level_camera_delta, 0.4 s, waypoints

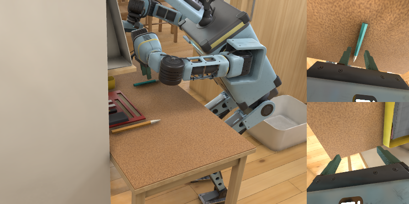R -109 667 1777, -21 98 -3, -85 -20 -48, 110. L -1 744 1564, 18 98 10, -49 0 87, 40. Base. Camera 796, 2 50 87, 100 -4 0

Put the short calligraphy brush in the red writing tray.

R500500500500500500500 L500528501500501500496 B500500500
